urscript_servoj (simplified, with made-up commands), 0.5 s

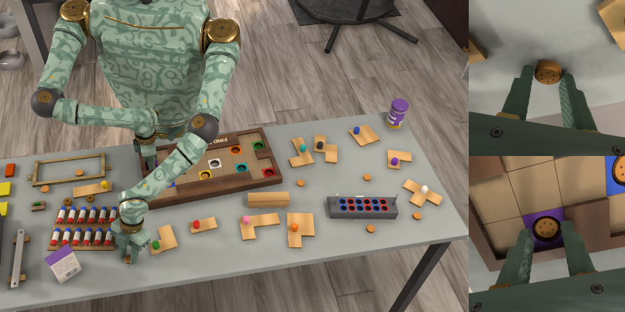R joints 76 5 -107 108 -142 94 -37, 282 36 909, 1 1 -100, 89 46 1, 31. L joints 76 7 -102 45 92 -58 42, 634 82 884, 33 -10 -94, 31 95 0, 29. Torso joints 411. Base. Camera 1260 546 2195, -63 -14 -76, -22 98 1
right: servoj([1.3275, 0.0842, -1.8709, 1.8784, -2.4717, 1.6333, -0.6489])
right: rq_move(184)
left: servoj([1.3310, 0.1240, -1.7741, 0.7774, 1.6139, -1.0103, 0.7388])
left: rq_move(188)
set_torso([0.411])
set_base([0.000, 0.000, 0.0000])

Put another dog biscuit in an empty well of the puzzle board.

right: servoj([1.3391, 0.0854, -1.8636, 1.8914, -2.4650, 1.6438, -0.6466])
left: servoj([1.3541, 0.1417, -1.7928, 0.8197, 1.6236, -1.0174, 0.7662])
left: rq_move(195)
set_base([0.000, 0.000, -0.0002])
